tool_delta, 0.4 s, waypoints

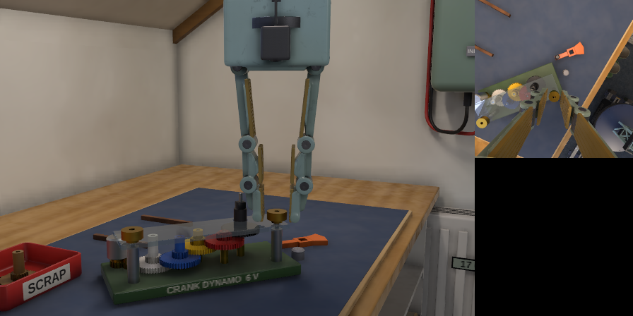R 48 155 634, 0 100 0, 99 0 -12, 31. Camera 259, 0 16 99, 100 0 0

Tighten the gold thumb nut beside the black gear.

R500500500500499425500
